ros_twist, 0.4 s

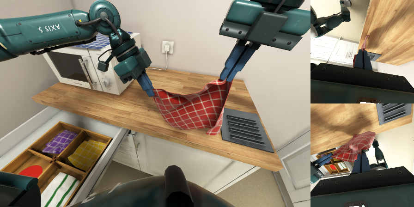R 370 -117 457, 4 12 -99, -27 -96 -13, 2. L 404 67 366, -6 -49 -87, 99 -15 1, 2. Base. Head 8 42. Camera 112 12 583, 73 10 -67, 14 -99 0

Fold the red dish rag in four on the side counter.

right_twist: {linear: {x: -0.062, y: 0.040, z: -0.067}, angular: {x: -0.14, y: 0.04, z: 0.14}}
right_gripper: {position: 0.000}
left_twist: {linear: {x: -0.060, y: 0.065, z: 0.050}, angular: {x: 0.61, y: -0.10, z: -0.03}}
left_gripper: {position: 0.000}
cmd_vel: {linear: {x: 0.000, y: 0.000}, angular: {z: 0.000}}
head: {pan: 0.00, tilt: 0.00}
